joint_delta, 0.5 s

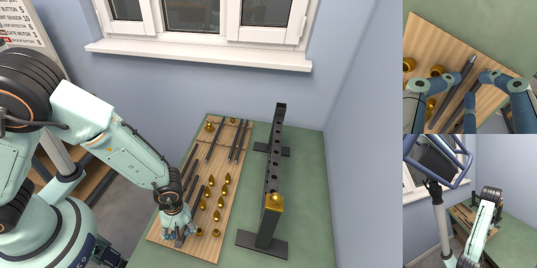R joints -24 28 123 -6 25 -151, 364 167 76, 0 0 -100, -100 0 0, 30, tips 0 -23 146, 20 11 146, -20 12 146. Torso joints 304. Base. Camera 570 -106 787, -27 69 -67, 95 32 -5

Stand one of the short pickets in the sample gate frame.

R501562494484444516499t500500501i499500501m501500501 B500500500
